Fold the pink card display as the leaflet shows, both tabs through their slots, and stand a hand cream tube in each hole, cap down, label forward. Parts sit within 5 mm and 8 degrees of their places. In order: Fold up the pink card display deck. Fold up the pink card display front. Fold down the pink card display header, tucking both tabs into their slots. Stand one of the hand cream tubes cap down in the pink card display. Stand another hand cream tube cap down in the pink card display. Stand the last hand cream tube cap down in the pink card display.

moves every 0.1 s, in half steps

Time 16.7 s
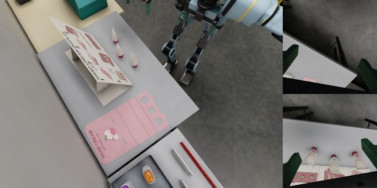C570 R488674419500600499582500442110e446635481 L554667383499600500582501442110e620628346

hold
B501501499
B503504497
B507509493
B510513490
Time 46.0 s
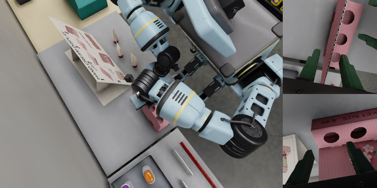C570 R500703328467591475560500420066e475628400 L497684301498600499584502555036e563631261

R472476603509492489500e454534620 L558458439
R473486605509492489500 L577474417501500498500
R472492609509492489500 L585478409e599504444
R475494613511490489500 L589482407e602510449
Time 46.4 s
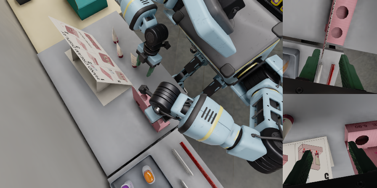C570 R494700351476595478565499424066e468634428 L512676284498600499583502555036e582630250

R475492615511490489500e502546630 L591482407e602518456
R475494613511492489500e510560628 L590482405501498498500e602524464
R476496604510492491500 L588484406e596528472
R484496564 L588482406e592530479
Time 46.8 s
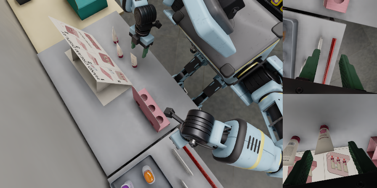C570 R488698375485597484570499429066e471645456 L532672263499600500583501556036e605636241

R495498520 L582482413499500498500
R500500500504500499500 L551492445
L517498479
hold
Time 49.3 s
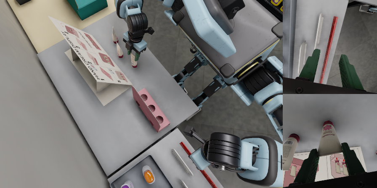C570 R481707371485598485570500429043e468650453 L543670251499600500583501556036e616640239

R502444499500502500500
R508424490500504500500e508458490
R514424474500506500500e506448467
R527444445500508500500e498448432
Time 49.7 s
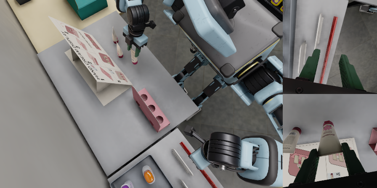C570 R483693369484598485568500427043e469642450 L543670251499600500583501556036e616640239

R540474412500508500500e490454395
R550494393500506500500e494458371
R555502388500506500500e505464366
R555504390500508500500e516472367
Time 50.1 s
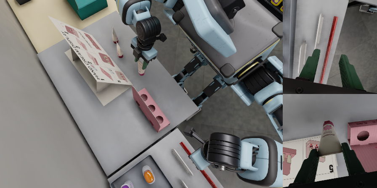C570 R493689347484598487564500423043e469632423 L543670251500600500583500556036e616640239

R555502390498508501500e525480371
R555502388498506501500e533486377
R555502388498506499500e542494381
R555502388498508499500e550498387
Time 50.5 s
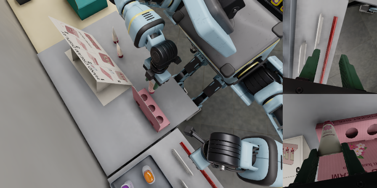C570 R505690322483598488559500420043e476629395 L543670251500600500583501556036e616640239

R553502390498508501500e557504391
R541502414e548506418
R518500460498502501500
hold
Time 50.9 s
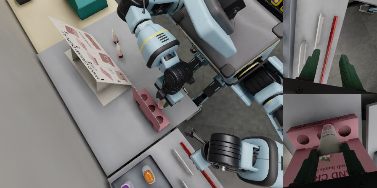C570 R514690305483598489556500417043e486630378 L544670251499600500583501556036e616640239

hold
R498500501
hold
R501500496
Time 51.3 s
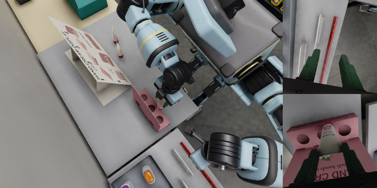C570 R513690305483598488556500417043e486630378 L543670251499600500583501556036e616640239

R497502474
R493506450
R491508438
R494508441500498500500
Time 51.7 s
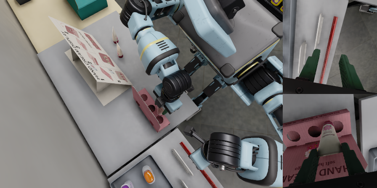C570 R512691298483598488556500417043e489633371 L543670251499600500583501556036e616640239

R495516460
R497528480
R498536494
R500538500
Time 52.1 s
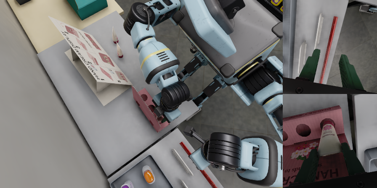C570 R511697290483598488557500418043e491637367 L543670251499600500583501556036e616640239

R502538501
R502536501
R500530500
R500524500
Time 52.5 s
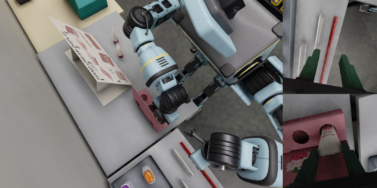C570 R512705290483598488557500418043e490641366 L543670251499600500583501556036e616640239

R500514500
hold
hold
R500500500500500500513
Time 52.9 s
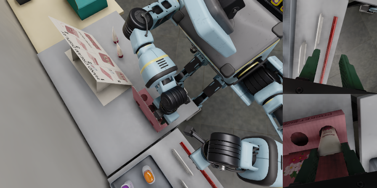C570 R512706290483598488557500418043e490642366 L543670251499600500583501556036e616640239

hold
hold
hold
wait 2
R506470513500510500500e505474509
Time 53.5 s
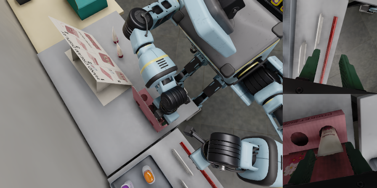C570 R512706290483598488557500418056e490642366 L543670251499600500583501556036e616640239

R510444530500522500500e503458520
R500448562500548500500e492452538
R483468592500576500500e481452553
R461482602500590500500e472458564
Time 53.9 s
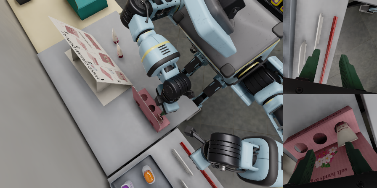C570 R511696303480598494524499403056e488631374 L544670251499600500583501556036e616640239

R445492604502592499500e467468571
R437498602502590499500e467474575
R437498602502592499510e463484578
R438496600502592499500e456504580
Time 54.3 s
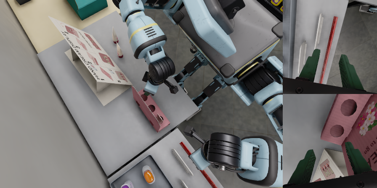C570 R499695326482598508455499410058e481625391 L543670251499600500583501556036e616640239

R437500598502592501500e459510584
R436504594502590501500
R436504592502590499500e464520590
R437504590500590500500e467526594
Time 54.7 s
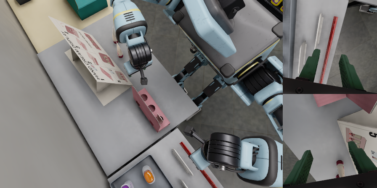C570 R485695347492598519408500460066e472628410 L543670251499600500583501556036e616640239

R437506588502592499500e480520593
R438504583502590499500e487522590
R436504584502590501500e486536595
R438504583501588502500e494534593
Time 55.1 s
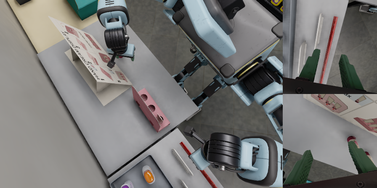C570 R471696366506598520404500529066e468635431 L543670251499600500583501556036e616640239

R438506583501590502500e507522594
R437506581502590499500e507536587
R442504576502584499500e507544579
R463504547502550499500
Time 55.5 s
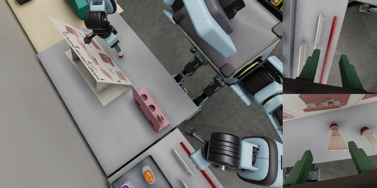C570 R459698382517598513438501578066e469642451 L543670251499600500583501556036e616640239

R488500516501516502500
R499500498
hold
hold
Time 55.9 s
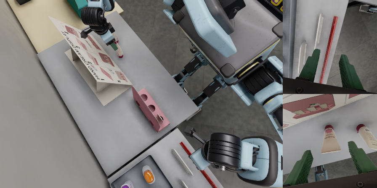C570 R456698385518598510450500587066e470643453 L544670251499600500583501556036e616640239

hold
R523518508499508498500
R542538516501514498500
R531542514
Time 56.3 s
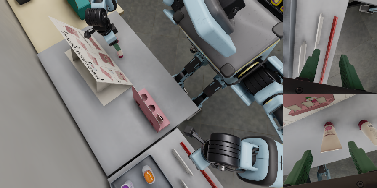C570 R461702387519598510454500589066e470645456 L543670251499600500583501556036e616640239

R512536507500502500500
R502520501
R500506500
hold
hold
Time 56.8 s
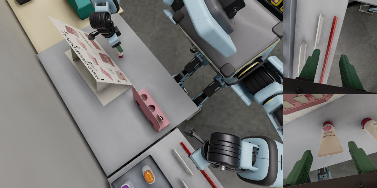C570 R462707388519598510455500589066e470647457 L543670251499600500583501556036e616640239

R499500498500500500473
hold
hold
hold
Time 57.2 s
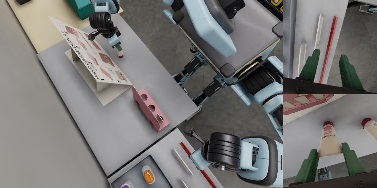C570 R462707388519598510455500589043e470647457 L543670251499600500583501556036e616640239

hold
hold
R501480502500488500500
R501444502500466500500
R505422495500440500500e503466481
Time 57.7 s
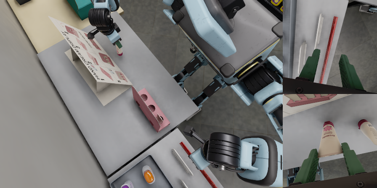C570 R462699388517598513440500580043e470646456 L543670251500600500583501556036e616640239

R511422480500416500500e501458465
R524444460500404500500e494464448
R537476438499404498500e488474433
R546498423499402498500e487478421
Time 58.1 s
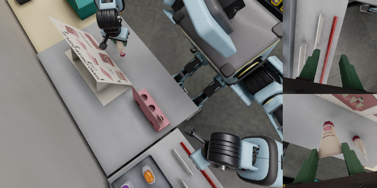C570 R468689378505598521402500520043e469638445 L543670251499600500583501556036e616640239

R548502418499402498500e490482416
R548502417498402499500e494486417
R550502416498400499500e497490420
R550502416498402499500e501494419
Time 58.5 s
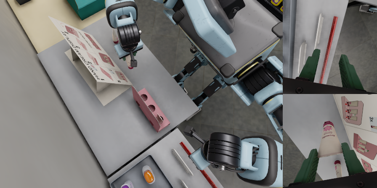C570 R479690359489598518416501446043e468634426 L543670251500600500583501556036e616640239

R549502414499402498500e503498420
R549502414500402500500e506502422
R549502414498402499500e509504427
R551502414498402499500
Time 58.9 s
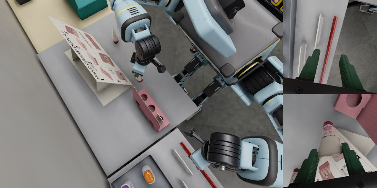C570 R490690340480598505476501403043e469634408 L543670251499600500583501556036e616640239

R552502416499402498500
R554502415499402498500
R555500413498402499500e518512437
R542500433498424501500
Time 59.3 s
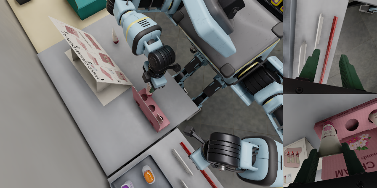C570 R502690321482598491547500412043e472638393 L543670251500600500583501556036e616640239

R519500470500464500500
hold
hold
hold
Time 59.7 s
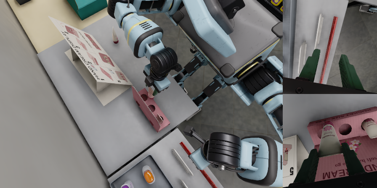C570 R503690319483598489555500416043e473639391 L543670251500600500583501556036e616640239

R500500500500500500500
R501500496
R499502473
R497504451498498501500
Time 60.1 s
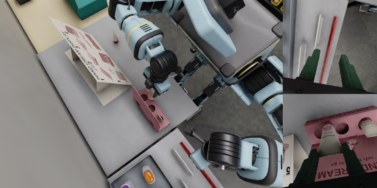C570 R503690315483598489555500417043e474639389 L543670251499600500583501556036e616640239

R498506440
R499508442499498502500
R498518463
R498530484
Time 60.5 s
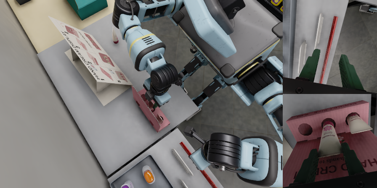C570 R502694305482598488556500417043e478641380 L543670251499600500583501556036e616640239

R499536496
R501538502
R502536501
R501534502
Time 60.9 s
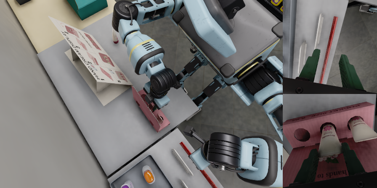C570 R503702305482598488556500417043e477645379 L543670251499600500583501556036e616640239

R500530500
R500524500
R500514500
hold
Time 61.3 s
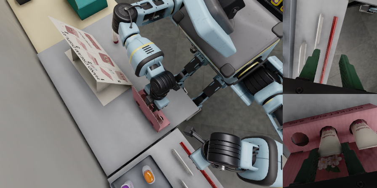C570 R503706305483598488556500417043e476648379 L543670251499600500583501556036e616640239

hold
hold
R500502500500500500513
hold
hold
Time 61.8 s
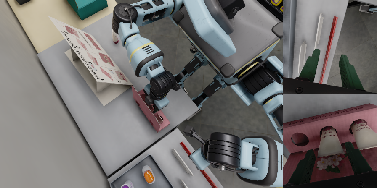C570 R503706305483598488556500417056e476648379 L543670251499600500583501556036e616640239

hold
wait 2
R507468517500502500500
R510442539500506500510
R497448573500510500500e480462557
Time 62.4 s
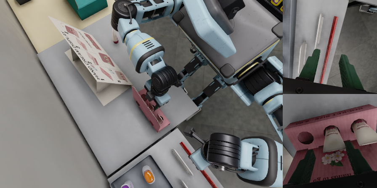C570 R504700309482598488554500416060e476644382 L543670251499600500583501556036e616640239

R480474601500516500500e467470586
R463488614500520500500
R451498617502520499500
R445502617502520499500
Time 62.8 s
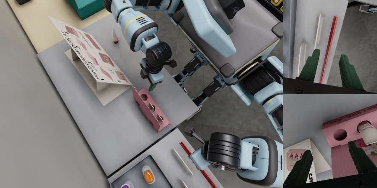C570 R497696333481598490543499410066e468641403 L543670251499600500583501556036e616640239

R445504617502520499500
R445502619502520499500e487512628
R447502616502518499500e497514633
R447502616500518500500e509520634
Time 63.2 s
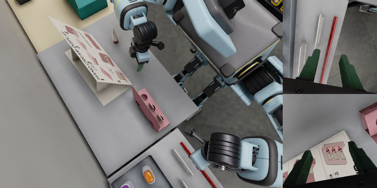C570 R485697358480598493529499404066e464644432 L543670251499600500583501556036e616640239

R447504618502520499500
R445504619502520499500
R445502617502520499500
R447502616502520499500
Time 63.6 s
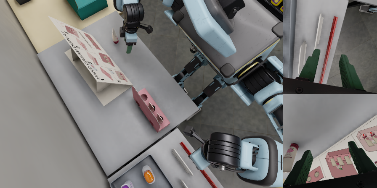C570 R475697381479598496517499401066e471652461 L543670251499600500583501556036e616640239

R447502618500520500500
R447502618500518500500
R449504611502518499500
R470502566502512499500
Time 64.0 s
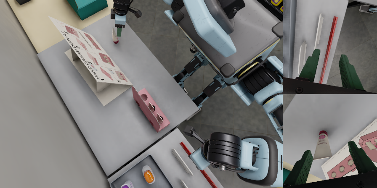C570 R462698410479598499500499400066e485663483 L543670251499600500583501556036e616640239

R489500520
hold
R499500498
R496504501
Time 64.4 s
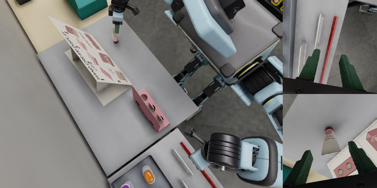C570 R460698412479598500498500400066e487664484 L543670251499600500583501556036e616640239

R472520503
R452536505
R462540504
R484536502
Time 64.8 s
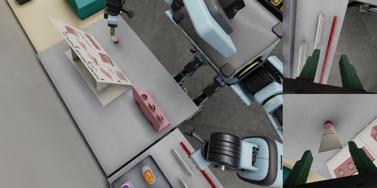C570 R453704413479598501498500400066e487665484 L543670251500600500583501556036e616640239

R498520501
hold
R500500500
hold
R500500500500498500473
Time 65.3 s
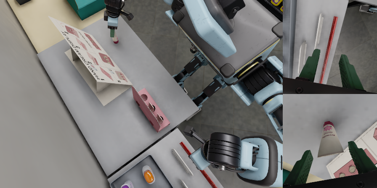C570 R453707413479598500499500400066e487666485 L543670251499600500583501556036e616640239

hold
R500500500500500500500
hold
R500494500
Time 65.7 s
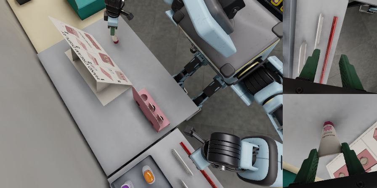C570 R453707413479598500499500400043e487666485 L543670251499600500583501556036e616640239

R499462498500496500500
R503430495500490500500
R511420478500484500500e484470479
R521432457500482500500e475460469
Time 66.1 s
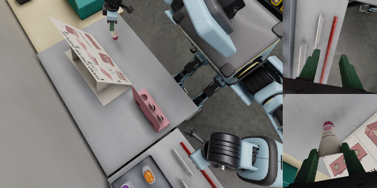C570 R454695411479598499506500400043e485662482 L543670251499600500583501556036e616640239

R538460425500480500500
R552488401500480500500
R557500389500480500500
R556502387500480500500
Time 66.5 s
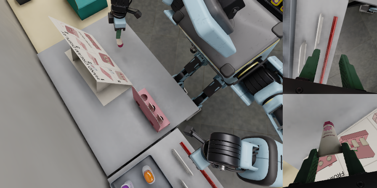C570 R464690391479598496521500402043e475653468 L543670251500600500583501556036e616640239

R556502387500480500500e457456394
R558502385499480498500e464456390
R558502387498480501500e472464383
R560502386498478501500e480472379
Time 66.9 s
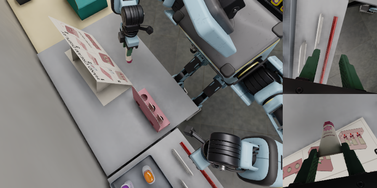C570 R477690366480598493536501407043e466644443 L543670251499600500583501556036e616640239

R558502387500478500500e489476376
R558502387499480498500e499480376
R558502387498480499500e509486380
R554502394498480501500e516490390
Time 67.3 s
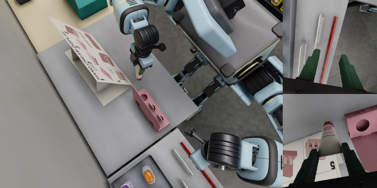C570 R490690341482598490550501414043e466639415 L543670251500600500583501556036e616640239

R532502435e513494432
R511500478
hold
hold
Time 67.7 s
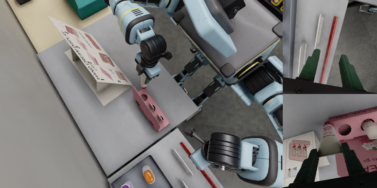C570 R494691333482598489555501416043e468639406 L543670251499600500583501556036e616640239

hold
R499498498
R498500484500498500500
R496502462499498498500
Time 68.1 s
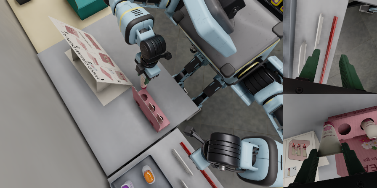C570 R494690332482598489555500417043e468639405 L543670251499600500583501556036e616640239

R495504443499498498500
R495504437
R497510451500498500500
R498522476
